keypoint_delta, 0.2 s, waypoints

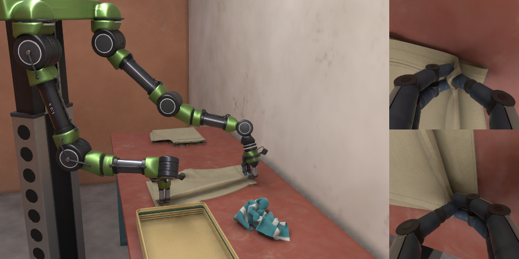R -130 707 1456, -8 94 33, 26 34 -90, 0, tips 0 -4 142, 12 6 145, -12 6 145. L 248 709 1694, 2 94 35, 39 32 -86, 0, tips 0 6 142, 12 -9 145, -12 -8 145. Base. Camera 1539, 0 28 96, 100 0 0

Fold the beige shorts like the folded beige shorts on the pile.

R500500500498499503501502495t500489503i500508501m500508501 L500499499503502496499499505t500509504i500494502m500494502 B500500500
